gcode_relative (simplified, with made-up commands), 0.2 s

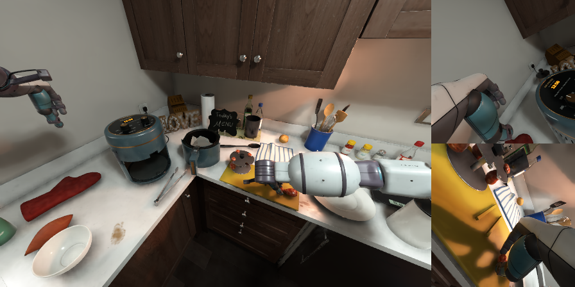R 591 -324 940, -18 -51 -84, 94 -34 0, 9, tips 21 35 154, 24 76 155, 9 54 88. L 599 550 1330, 21 13 -97, -82 -51 -25, 49, tips 22 -23 153, 30 -93 154, 6 -93 154. Base. Head 0 36. Camera 138 0 1547, 81 0 -59, 0 -100 0

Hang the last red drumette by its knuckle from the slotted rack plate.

T1 G91 G1 X0.0 Y0.0 Z0.0 A0.0 B0.0 C0.0 S0.0
T1 M100 (middle) 0.0 -0.3 -1.2
T2 G91 G1 X0.0 Y0.0 Z0.0 A0.0 B0.0 C0.0 S49.1
